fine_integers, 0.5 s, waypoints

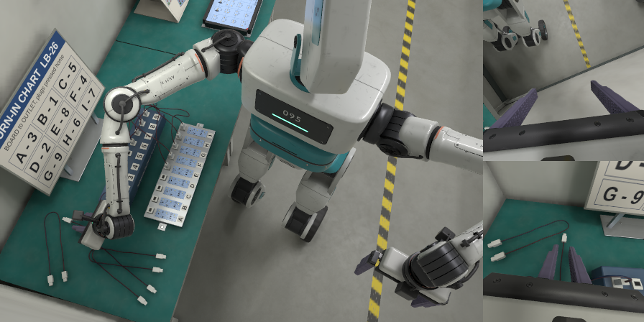R 599 -429 38, 14 -69 -71, -98 -20 0, 25. L 363 376 259, 0 0 -100, 0 100 0, 128. Base. Camera 646 137 1183, -37 -20 -91, -51 86 2
59890,-42891,3760,19560,-16010,8103,2493,36263,37639,25910,-1,31414,-4,12800,0,0,0

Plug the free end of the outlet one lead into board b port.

60730,-47323,2715,19559,-16031,8092,2493,36252,37614,25921,0,31415,1,12800,3,2,1
